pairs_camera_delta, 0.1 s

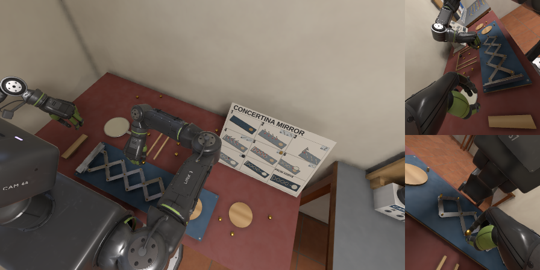R -260 112 809, -6 56 83, -34 77 -55, 1, tips 15 35 125, 16 58 126, 7 44 68, -10 41 60, -21 41 54. L -551 -40 799, -5 54 84, -100 -9 -1, 22, tips 15 -29 124, 24 -65 125, 6 -66 125, -10 -40 66, -22 -39 60. Base. Camera 838, 6 -54 -84

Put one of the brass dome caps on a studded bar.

R: position x=-17 y=+19 z=+4 rotation rx=-0.4 ry=+1.3 rz=+2.7 grip=-1 thumb thumb_x=+1 thumb_y=+10 thumb_z=-3 index index_x=+1 index_y=-9 index_z=-3 middle middle_x=+0 middle_y=+1 middle_z=-2 ring ring_x=+0 ring_y=+1 ring_z=-2 little little_x=+0 little_y=+1 little_z=-2 | L: position x=+0 y=+0 z=+0 grip=+1 thumb thumb_x=+0 thumb_y=+0 thumb_z=+0 index index_x=+0 index_y=+0 index_z=+0 middle middle_x=+0 middle_y=+0 middle_z=+0 ring ring_x=+0 ring_y=+0 ring_z=+0 little little_x=+0 little_y=+0 little_z=+0 | base forward=+0 left=+0 turn_left=+0.0
